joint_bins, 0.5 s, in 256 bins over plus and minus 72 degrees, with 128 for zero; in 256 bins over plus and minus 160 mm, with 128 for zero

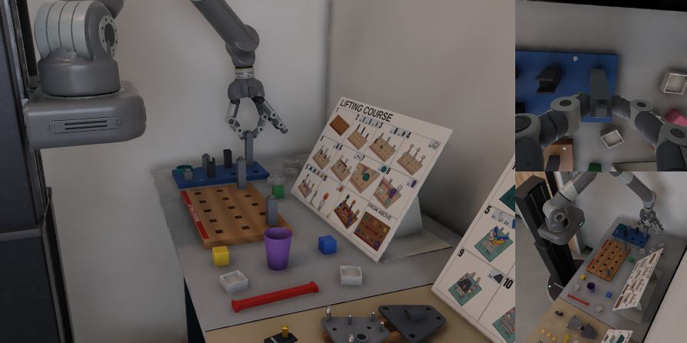R joints -63 53 -28 90 17 49 11, 520 418 925, 6 0 -100, 100 -1 6, 15, tips 0 -21 174, 30 110 169, 0 17 176, -30 108 170. Torso joints 861. Base. Camera 91 -952 1282, 30 90 -32, 95 -32 -1

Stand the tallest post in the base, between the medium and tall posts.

132 116 126 137 123 131 122 0 128 128 128 128 128 128 128 128 128 128 128 128 128 128 128 128
